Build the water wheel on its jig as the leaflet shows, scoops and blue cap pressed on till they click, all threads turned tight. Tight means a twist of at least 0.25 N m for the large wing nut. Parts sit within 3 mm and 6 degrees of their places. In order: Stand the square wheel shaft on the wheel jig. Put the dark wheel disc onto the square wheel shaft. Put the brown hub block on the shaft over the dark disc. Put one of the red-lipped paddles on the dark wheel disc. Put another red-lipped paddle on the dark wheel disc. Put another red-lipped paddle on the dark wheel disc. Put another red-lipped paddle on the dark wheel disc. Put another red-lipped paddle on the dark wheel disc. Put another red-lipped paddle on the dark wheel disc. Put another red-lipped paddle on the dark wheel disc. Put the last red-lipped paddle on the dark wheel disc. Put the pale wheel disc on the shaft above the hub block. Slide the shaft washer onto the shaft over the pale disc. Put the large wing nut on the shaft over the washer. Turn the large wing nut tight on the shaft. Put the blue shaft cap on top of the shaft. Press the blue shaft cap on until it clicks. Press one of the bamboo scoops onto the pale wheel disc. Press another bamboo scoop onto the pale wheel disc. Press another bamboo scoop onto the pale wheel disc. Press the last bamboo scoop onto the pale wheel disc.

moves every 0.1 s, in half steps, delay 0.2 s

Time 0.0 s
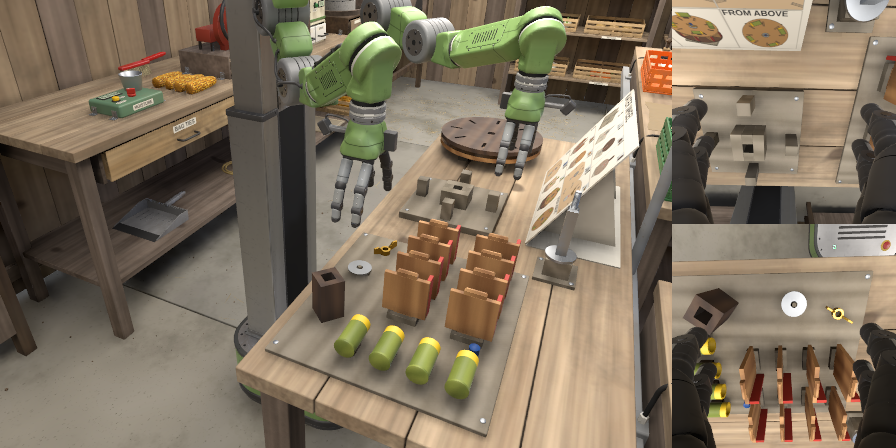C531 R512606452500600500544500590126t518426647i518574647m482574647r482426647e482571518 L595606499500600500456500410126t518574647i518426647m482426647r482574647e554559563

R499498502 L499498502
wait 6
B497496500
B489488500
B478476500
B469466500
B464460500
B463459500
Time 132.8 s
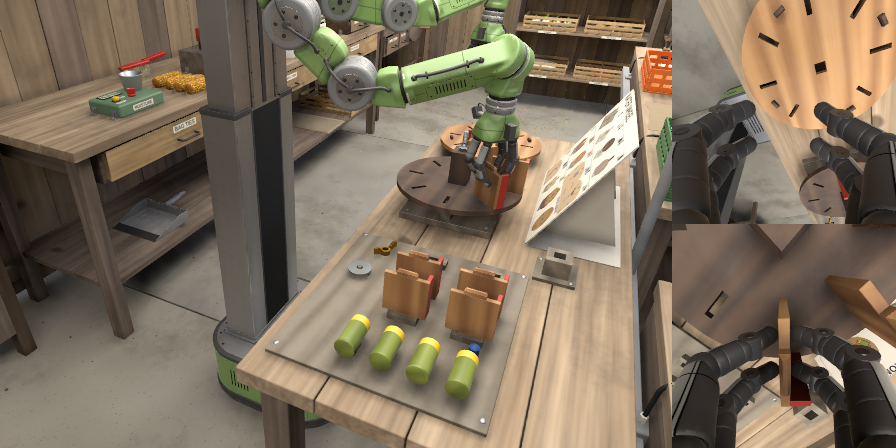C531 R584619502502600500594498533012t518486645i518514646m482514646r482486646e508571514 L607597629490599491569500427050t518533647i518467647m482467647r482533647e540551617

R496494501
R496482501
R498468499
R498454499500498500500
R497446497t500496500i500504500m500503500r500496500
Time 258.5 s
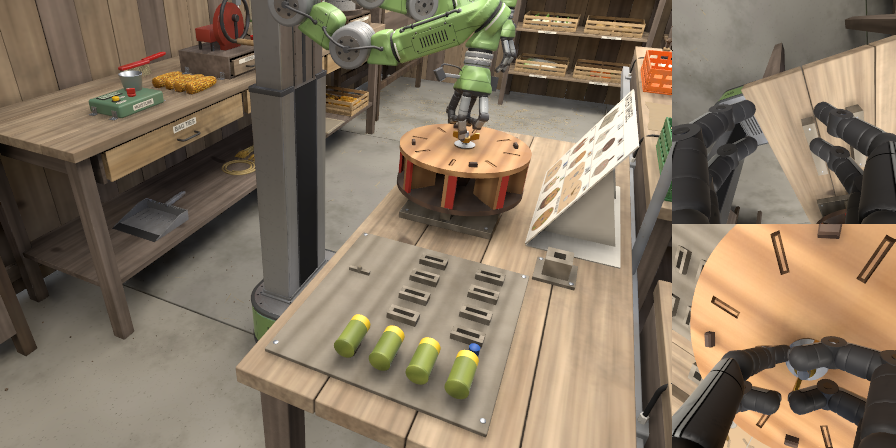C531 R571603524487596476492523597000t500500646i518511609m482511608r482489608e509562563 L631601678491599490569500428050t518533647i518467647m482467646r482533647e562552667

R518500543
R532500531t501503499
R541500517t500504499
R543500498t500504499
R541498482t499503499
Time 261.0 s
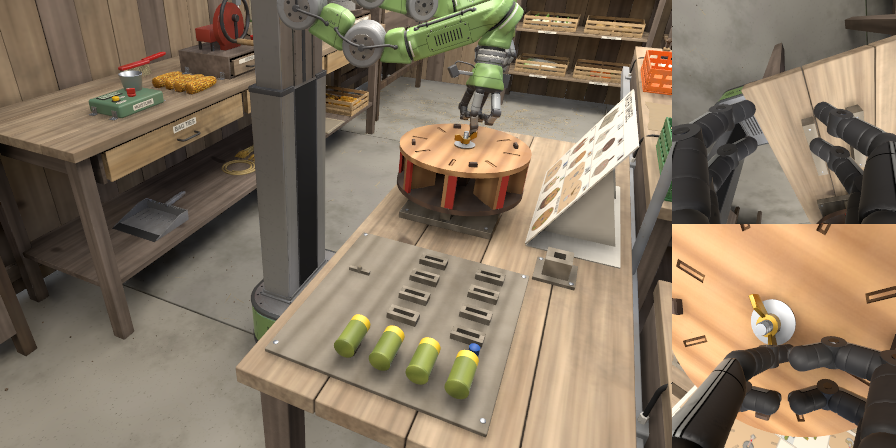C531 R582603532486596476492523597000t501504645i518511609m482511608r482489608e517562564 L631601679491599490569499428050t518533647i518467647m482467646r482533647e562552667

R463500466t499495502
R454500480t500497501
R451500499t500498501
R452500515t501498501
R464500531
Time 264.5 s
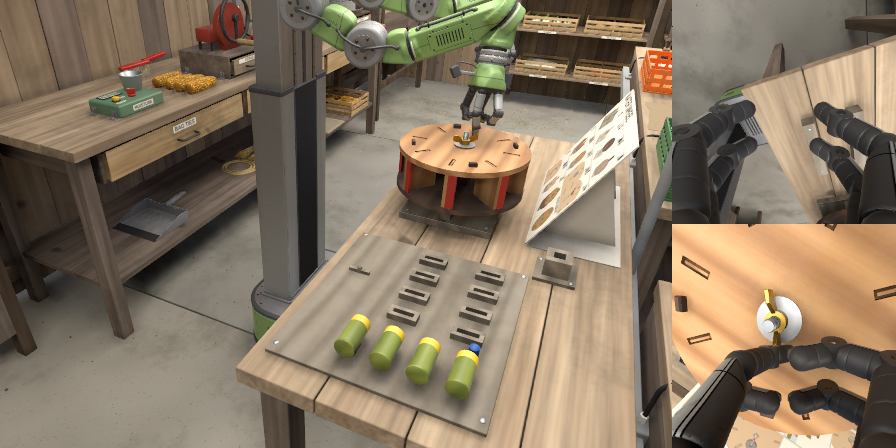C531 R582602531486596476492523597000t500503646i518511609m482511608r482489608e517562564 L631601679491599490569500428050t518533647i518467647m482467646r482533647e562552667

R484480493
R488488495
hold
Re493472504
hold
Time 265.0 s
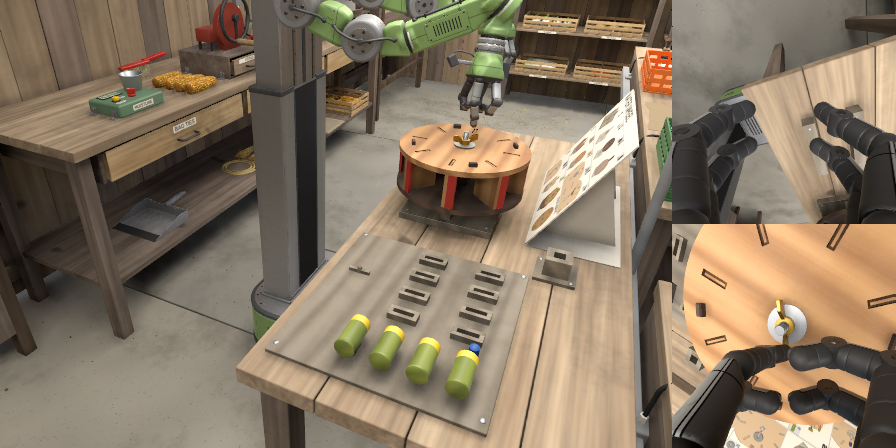C531 R579597531487596476492523597000t500500647i518511609m482511608r482489608e516558564 L631601679491599490569499428050t518533647i518467647m482467646r482533647e562552667

R496500501m500500501
Rt503489504i500503511m500503511r500497511
Rt507467508i500520531m500520531r500480531
Rt512445504i500546537m500546537r500454537
Rt514444497i500554524m500555524r500445524
Rt510461492i500537507m500538507r500462507
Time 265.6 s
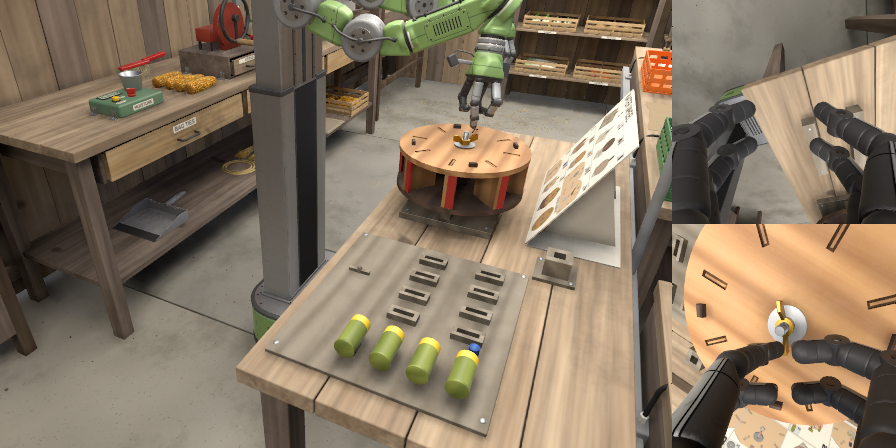C531 R579597531486596476492523597015t503486652i518517624m482516623r482484623e516558564 L631601679491599490569500428050t518533647i518467647m482467646r482533647e562552667

Rt506480493i500520498m500520498r500480498
Rt503492497
hold
Rt500505500i500497500m500497500r500503500
R495504497503498497500t500512500i500491500m500491500r500509500
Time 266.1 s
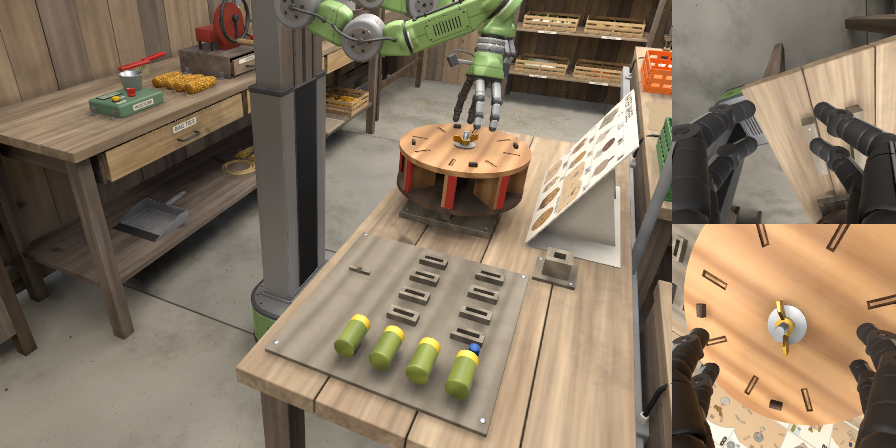C531 R579597531486596476492523597126t518426647i518572647m482572647r482428647e516558564 L631601679491599490569500428050t518533647i518467647m482467646r482533647e562552667

R492510494509496494500t500512500i500488500m500488500r500512500
R488516491515492492500t500510500i500489500m500489500r500511500e484510492
R483522490520490489500t500506500i500489500m500489500r500511500e477508491
R483524488522490489500t500505500i500488500m500488500r500512500e477510491
R483524490522490489500t500505500i500489500m500489500r500512500e479512491
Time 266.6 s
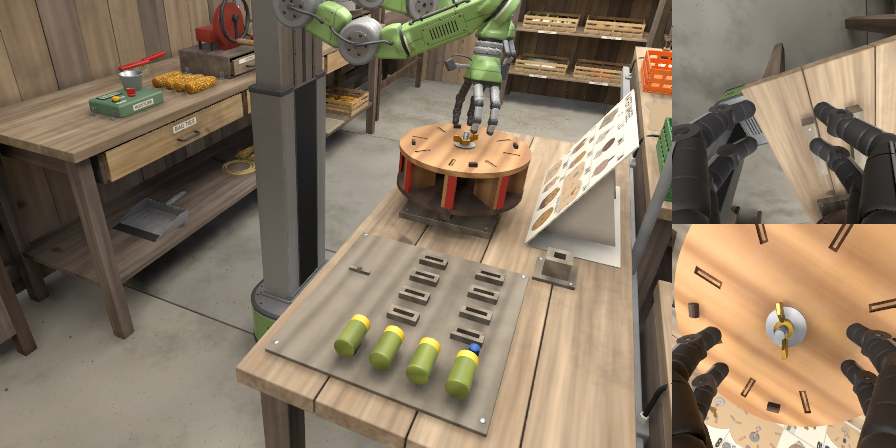C531 R578599530490598482489517598105t518440647i518560647m482560647r482440647e514560563 L631601679491599490569500428050t518533647i518467647m482467646r482533647e562552667

R488518491518490490500t500506500i500490500m500490500r500510500
R492512494513494493500t500507500i500495500m500495500r500505500
R495506497t500508500i500496500m500496500r500503500
Rt500499500i500498500m500498500r500502500
Rt500506499i500484498m500484498r500517498
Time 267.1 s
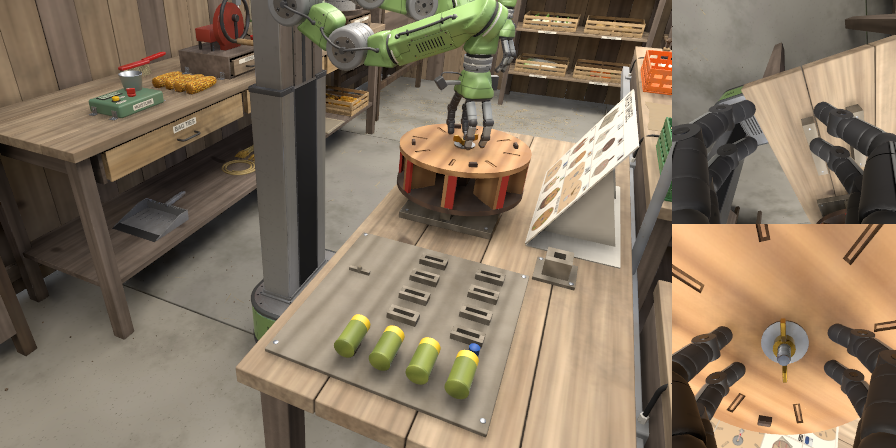C531 R576605528500600499482501598080t518449647i518545647m482545647r482455647e509563561 L630601678491599490569499428050t518533647i518467647m482467646r482533647e562552667

Rt500501500i500498500m500498500r500502500
Rt500506499i500496500m500496500r500503500
Rt500509500i500496501m500496501r500503501
Rt500512500i500495500m500495500r500505500
Rt500502500i500499500m500499500r500501500
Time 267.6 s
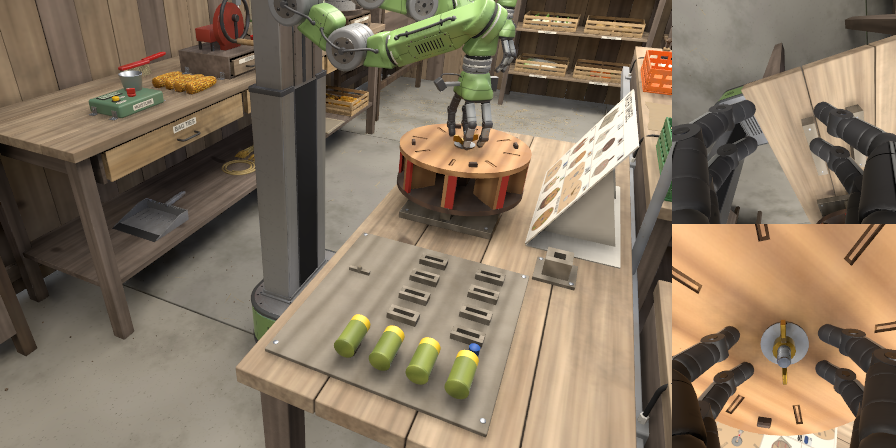C531 R576605528500600500482500598067t518455647i518538646m482538646r482462646e508563561 L631601679491599490569499428050t518533647i518467647m482467646r482533647e562552667

Rt500511498i500482496m500482496r500518496
Rt500503500i500498500m500498500r500502500
Rt500508499i500491498m500491498r500509498
Rt500501501i500500502m500500502r500500502
Rt500504501i500497501m500497501r500503501
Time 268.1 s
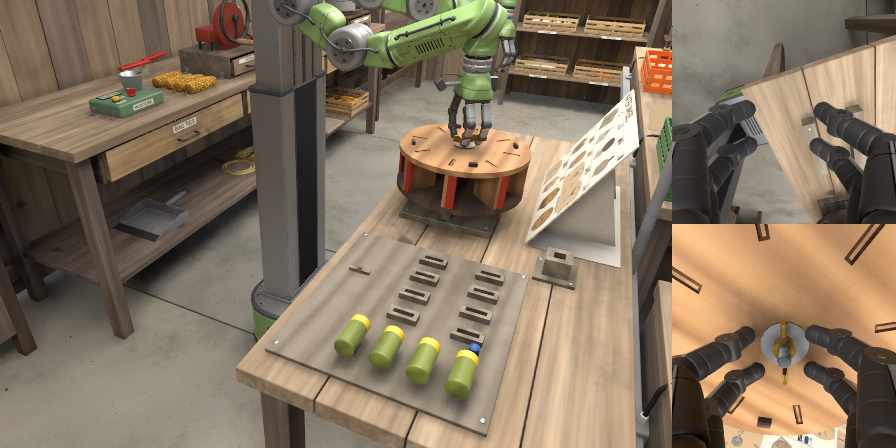C531 R576605528500600500482501598040t518469646i518525645m482525645r482475645e508563561 L631601678491599490569500428050t518533647i518467647m482467646r482533647e562552667

Rt500504501i500497501m500497501r500502501
Rt500505500i500495500m500495500r500504500
Rt500506500i500495500m500495500r500505500
Rt500505500i500495500m500495500
Rt500505500i500495500m500495500r500505500
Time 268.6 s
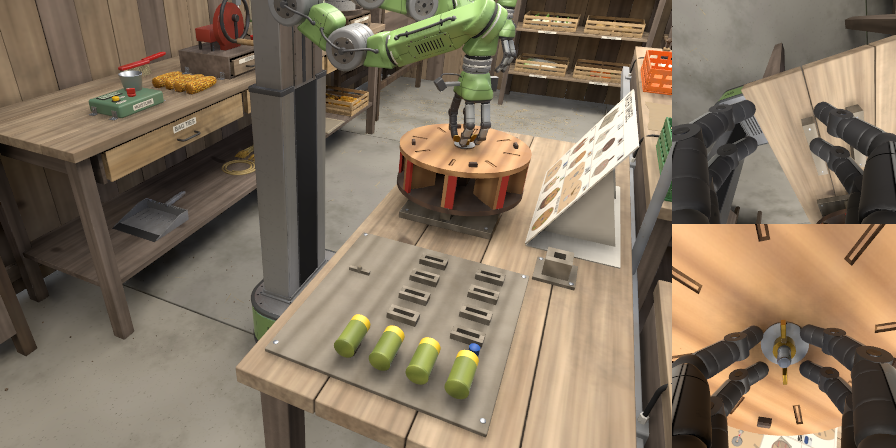C531 R576605528500600500482501598030t518476647i518521646m482521646r482478646e508563561 L631601678491599490569500428050t518533647i518467647m482467646r482533647e562552667

Rt500505500i500495500m500495500r500505500
Rt500505500i500495500m500495500r500505500
Rt500505500i500495500m500495500r500505500
Rt500505500i500495500m500495500r500505500
Rt500505500i500495500m500495500r500505500
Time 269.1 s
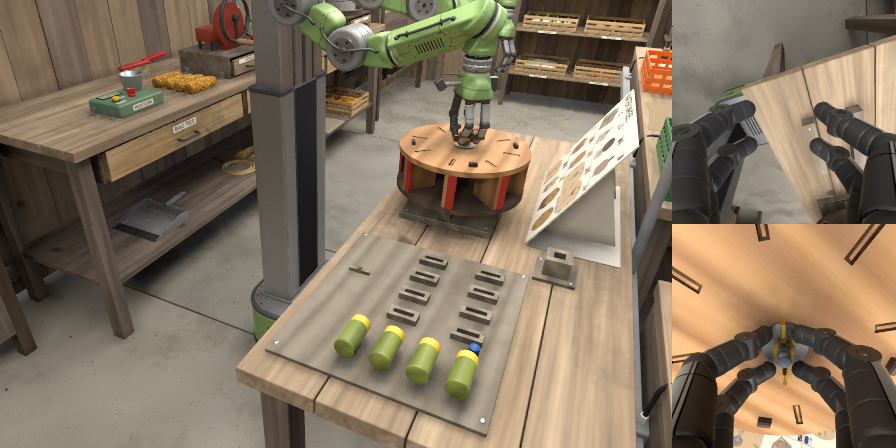C531 R576605528500600500482501598014t518484647i518514647m482514647r482485646e508563561 L631601678491599490569500428050t518533647i518467647m482467646r482533647e562552667

Rt500505500i500495500m500495500r500505500
Rt500505500i500495500m500495500r500505500
Rt500505500i500499500m500500499r500505500
Rt500506497i500491496m500491496r500509496
Rt500518489i500473484m500473484r500526484
Rt500528481i500459469m500459470r500539471
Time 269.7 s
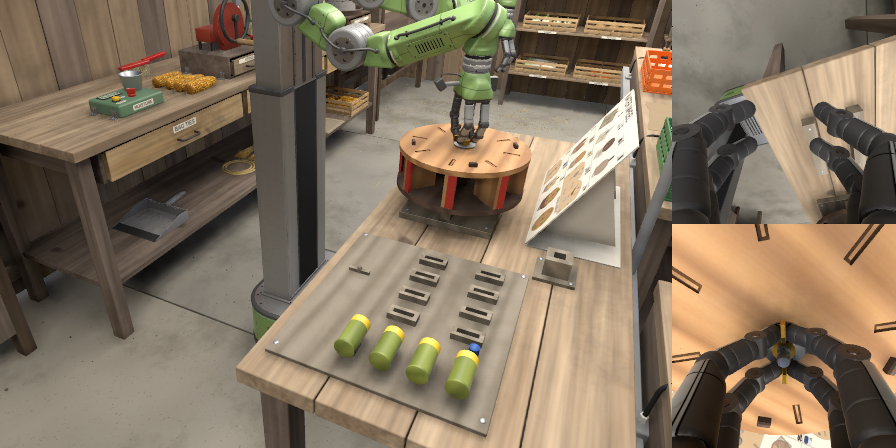C531 R576605528500600499482501598002t518491647i518509647m482509647r482491647e508563561 L631601679491599490569499428050t518533647i518467647m482467646r482533647e562552667

R498498500500506500500t500530479i500456465m500456466r500541467
R498496499500542500500m500457466
R498496499500582500500
R498496499500600500500i500458466
R498496500500604500500e503506497
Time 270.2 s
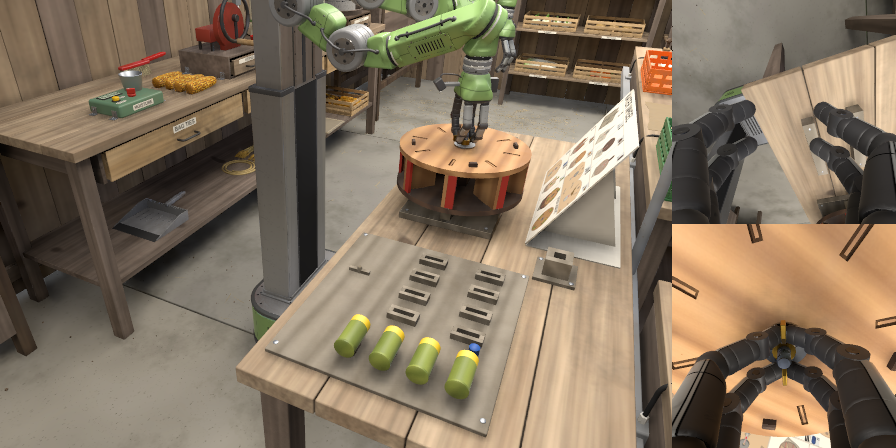C531 R576605528500600500495500600000t518493646i518507646m482507646r482493646e509564561 L631601678491599490569500428050t518533647i518467647m482467646r482533647e562552667

R498496500500604500500e502498500
R498496500500604500500e502496500
R498496500500604500500
R498496500500602500500e502496500 Le502502500
R498496499500604500500e502494500
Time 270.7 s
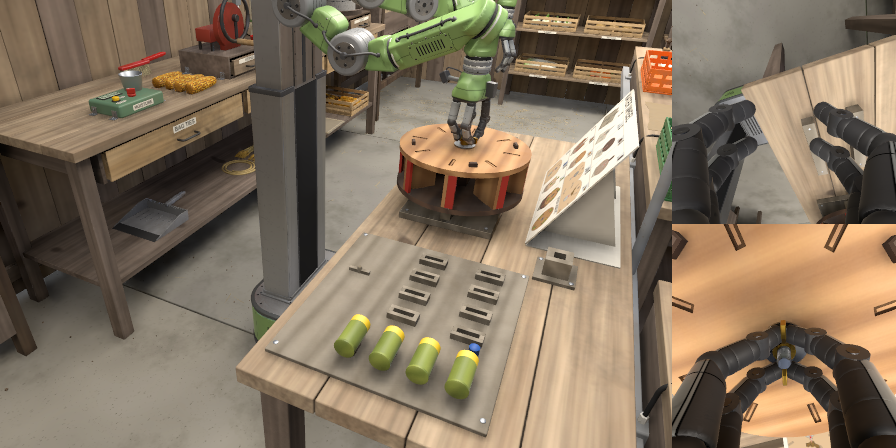C531 R575605528500600500579500562000t518493646i518507646m482507646r482493646e509565560 L631601678491599490569500428050t518533647i518467647m482467646r482533647e562552667

R498496499500604500500e504500499
R498496500500604500500e504500499
R498496500500598500500e504498499
R498496500500562500500
hold
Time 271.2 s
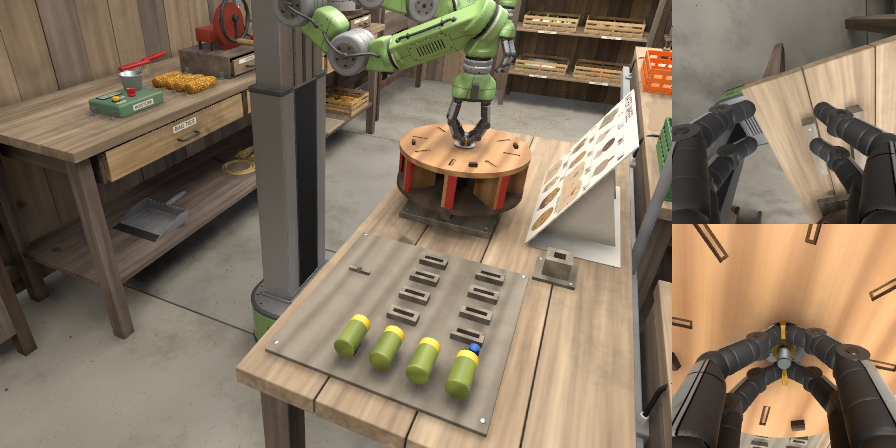C531 R575606528499600500595501470000t518493646i518507646m482507646r482493646e509566560 L631601679491599490569500428050t518533647i518467647m482467646r482533647e562552667

hold
hold
R498496499500530500500e500494500
R498496499500558500500
R498496500500568500500
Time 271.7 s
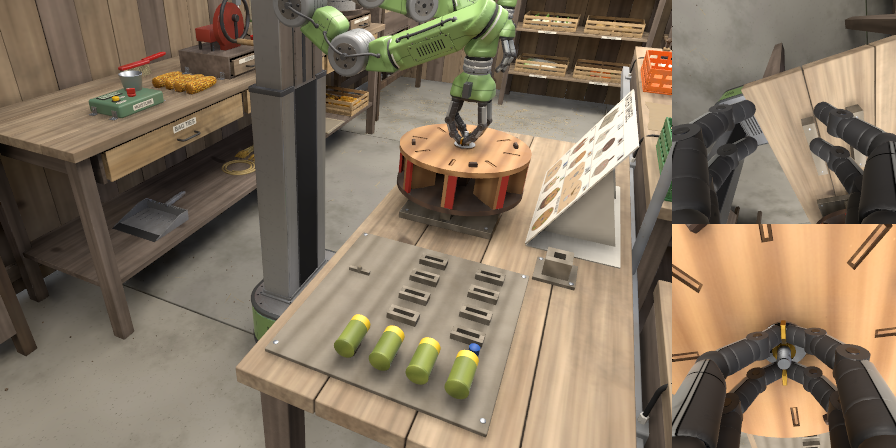C531 R575606528499600500582501443000t518493646i518507646m482507646r482493646e509565560 L631601678491599490569500428050t518533647i518467647m482467646r482533647e562552667

R498496500500564498500
R500496498500542498500
hold
hold
R498496500
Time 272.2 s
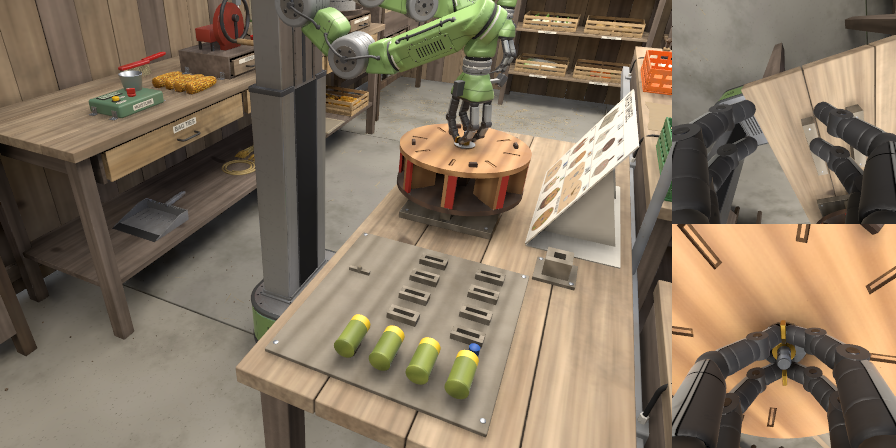C531 R575606528500600500545500411000t518493646i518507646m482507646r482493646e510568560 L631601678491599490569500428050t518533647i518467647m482467646r482533647e562552667

R498496500500504500500
R498496500500528500500
R498494499500550500500
R498494499500540500500
hold
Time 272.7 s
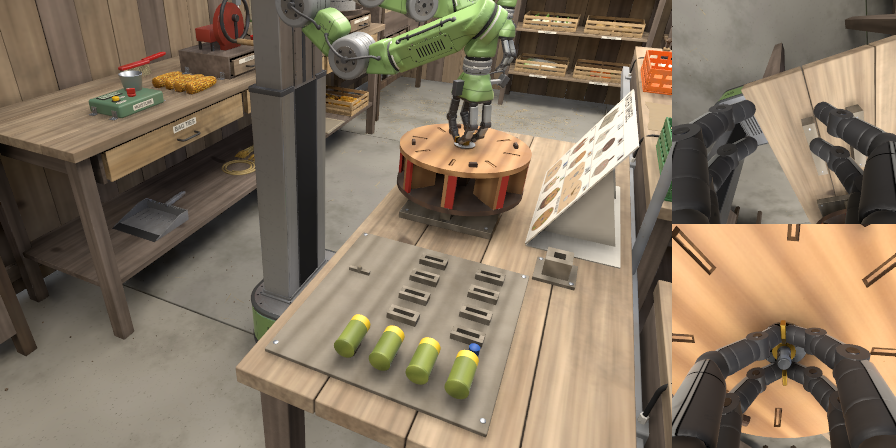C531 R575606528500600500537500407000t518493646i518507646m482507646r482493646e510568560 L631601678491599490569500428050t518533647i518467647m482467646r482533647e562552667

hold
R498496500t500523486i500465476m500466477r500533477
Rt500508496i500487494m500487494r500513494
Rt500499500i500501500m500501500r500500501
Rt500499500r500499500
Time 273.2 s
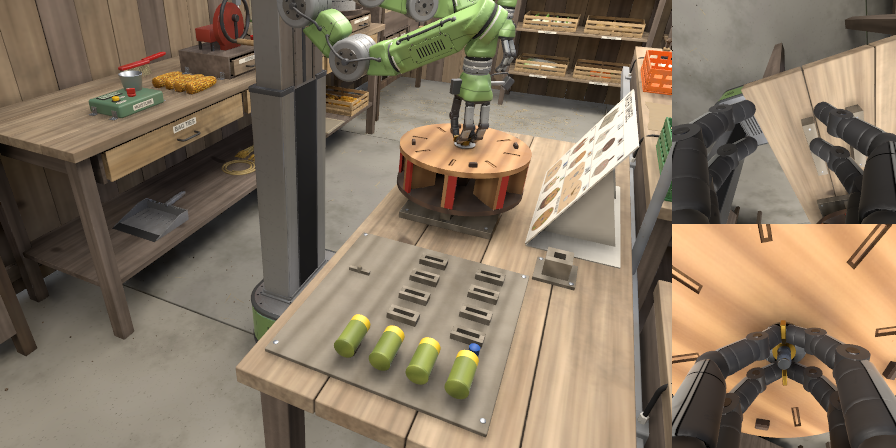C531 R575606528500600500520500402000t518493646i518507646m482507646r482493646e510569560 L631601678491599490569500428050t518533647i518467647m482467646r482533647e562552667

Rt500499499i500501499m500501499r500499499
Rt500499499i500501499m500501499r500499498
Rt500495500i500506500m500506500r500495499
Rt500491500i500509500m500508500r500491500
Rt500493501i500507501m500507501r500493501
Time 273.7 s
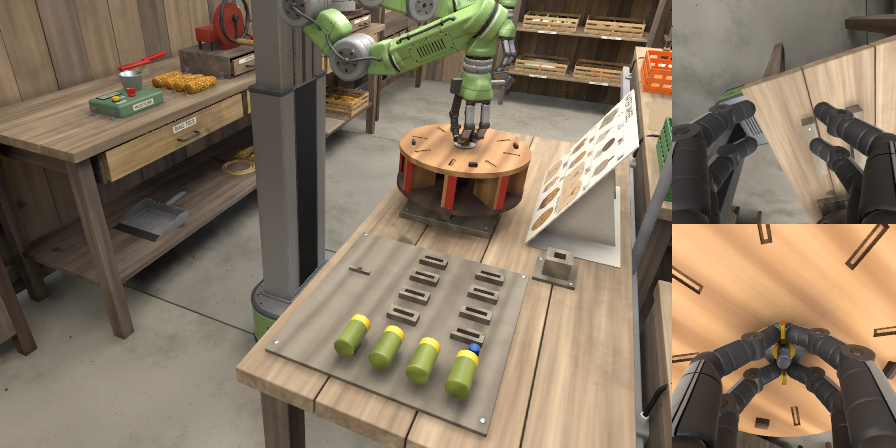C531 R576605528500600500520500402004t518490646i518510646m482510646r482490646e510568560 L631601678491599490569500428050t518533647i518467647m482467646r482533647e562552667

Rt500497501
R498498499
R498490499
R498482500
R496478501
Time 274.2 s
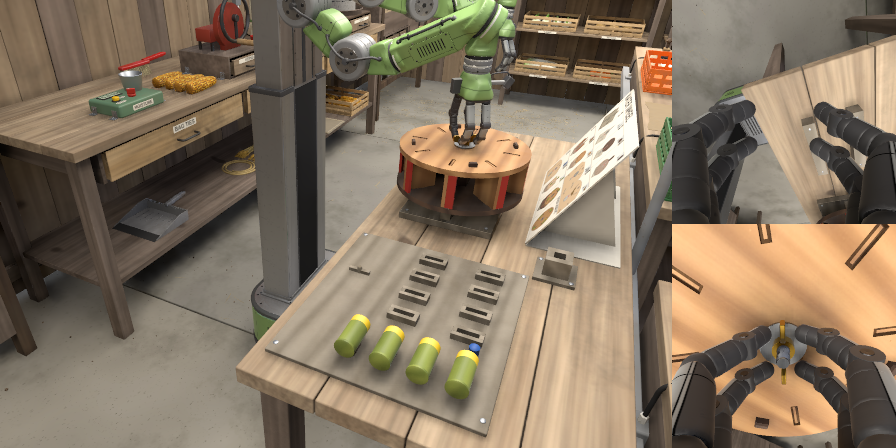C531 R576605528500600500520500402020t518482647i518517647m482517646r482482646e510568560 L631601679491599490569500428050t518533647i518467647m482467646r482533647e562552667

R498480500500494500500
R498486500500458500500
R498494499500418500500
R498498500500398500500
R496500501500396500500
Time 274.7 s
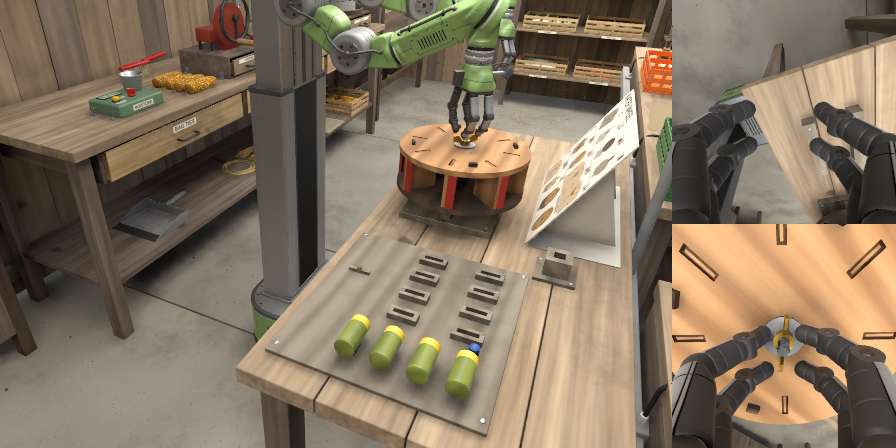C531 R576600528500600500541500409019t518482647i518517647m482517647r482482646e511565560 L631601679491599490569500428050t518533647i518467647m482467646r482533647e562552667

R498500500500396500500
R498500499500396500500
R498498499500396500500
R496500499500396500500
R498500500500394500500
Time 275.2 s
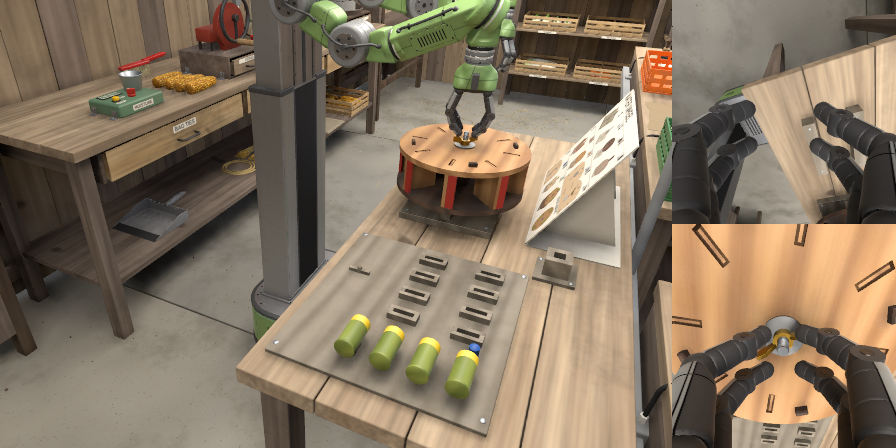C531 R576601528500600500598500483019t518482647i518517647m482517647r482482646e509561560 L631601679491599490569500428050t518533647i518467647m482467646r482533647e562552667

R498500500502394500500
R498498500502396500500
R496498501500398500500
R498498500500396500500
R498498499500394500500
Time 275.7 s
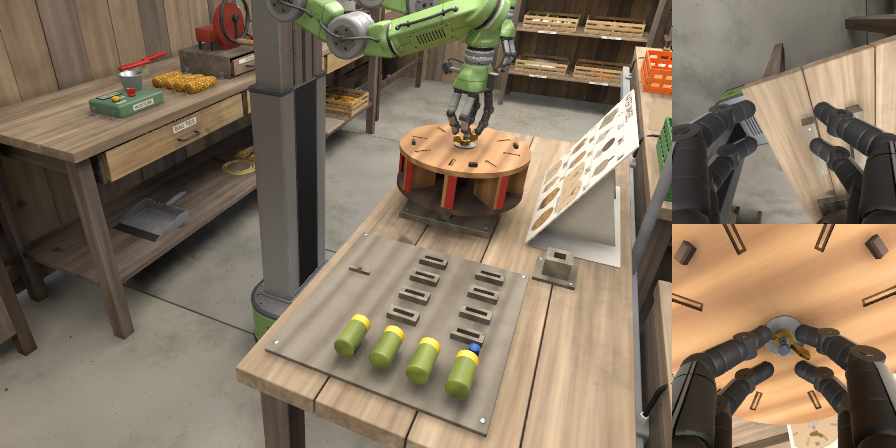C531 R576601528500600500569500573019t518482647i518517647m482517647r482482646e508556561 L631601678491599490569500428050t518533647i518467647m482467646r482533647e562552667

R496500499500396498500
R496500501500404498500
R498508500500438500500
R498514500
R498520499
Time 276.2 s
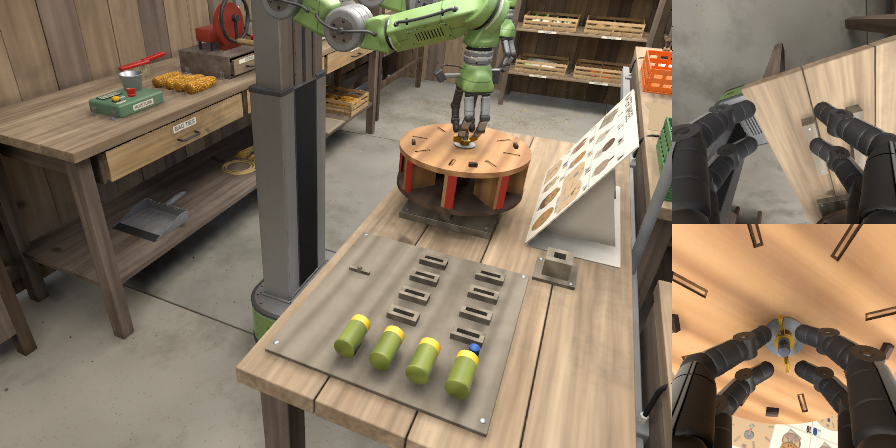C531 R576601528500600500481500598019t518482647i518517647m482517647r482482646e507552561 L631601679491599490569499428050t518533647i518467647m482467646r482533647e562552667

R498518499
R498510500
hold
hold
Rt500503500i500497500m500497500r500502500
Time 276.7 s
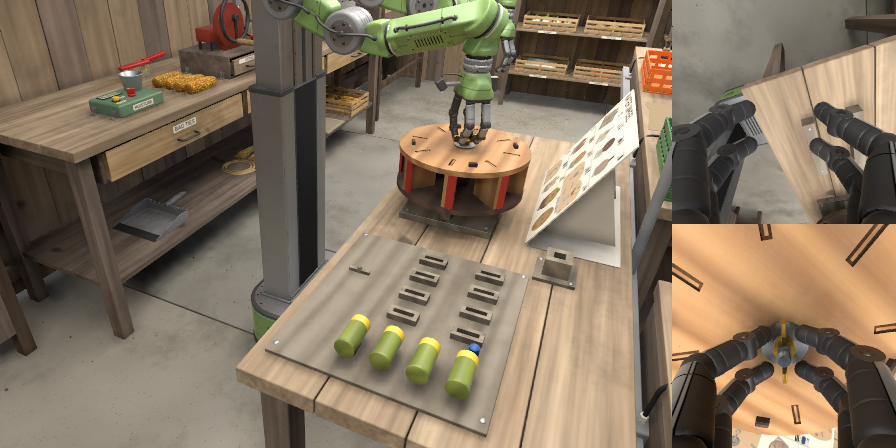C531 R576605528500600500480500598019t518482647i518517647m482517647r482482646e507554561 L631601678491599490569500428050t518533647i518467647m482467646r482533647e562552667

Rt500506500i500495500m500495500r500505500
R498500499i500495500m500495500
Rt500506500i500494500m500495500r500505500
Rt500506500i500494500m500495500r500505500
Rt500506500i500494500m500495500r500505500
Rt500505500i500494500m500495500r500505500
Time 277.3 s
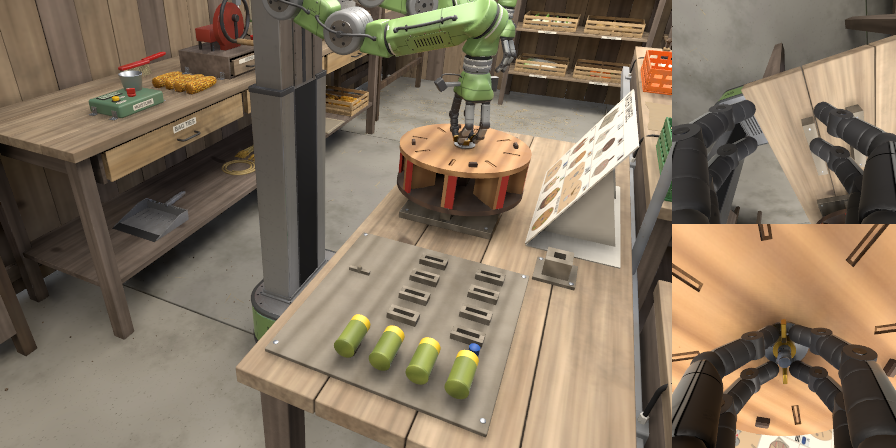C531 R576605528500600500480500598006t518490647i518511647m482512647r482488646e507554561 L631601678491599490569500428050t518533647i518467647m482467646r482533647e562552667

Rt500500499i500499499m500499500r500505500
Rt500504498i500496498m500497498r500502499
Rt500516492i500478489m500480489r500518490
Rt500528484i500463476m500464477r500534477
Rt500534476i500455463m500456465r500542466
R498498500500504500500i500455464m500457466r500541467
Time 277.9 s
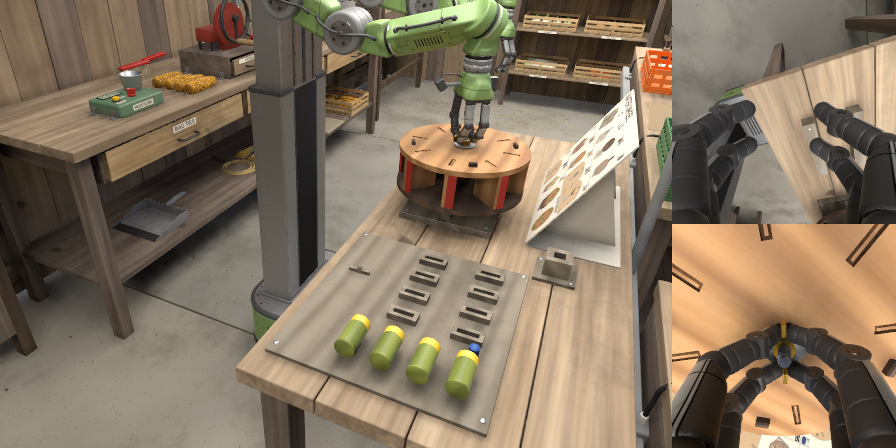C531 R576605528500600500480500598000t518493647i518508647m482508646r482493646e507554561 L631601678491599490569500428050t518533647i518467647m482467646r482533647e562552667

R498496500500528500500t500533477
R498496500500556498500
R498496500500568498500
R498496500500564500500
R498496500500540500500
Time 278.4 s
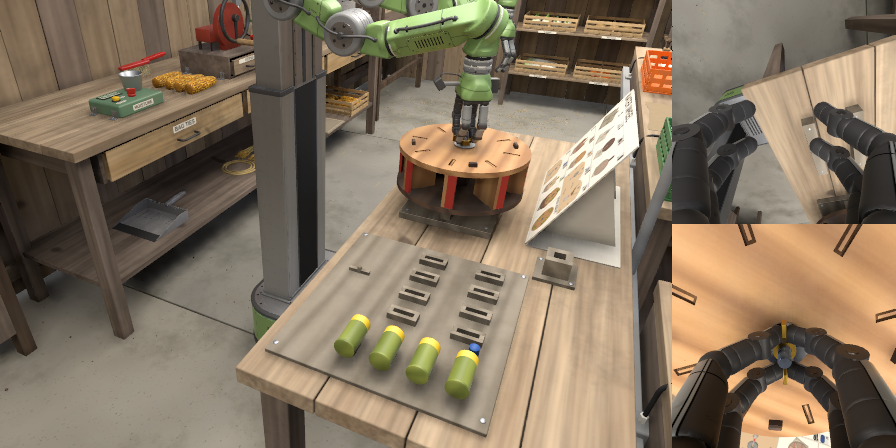C531 R576605528500600500501500600000t518494646i518507647m482507646r482494645e507555561 L631601678491599490569500428050t518533647i518467647m482467646r482533647e562552667

R498496500500516500500
hold
hold
hold
hold
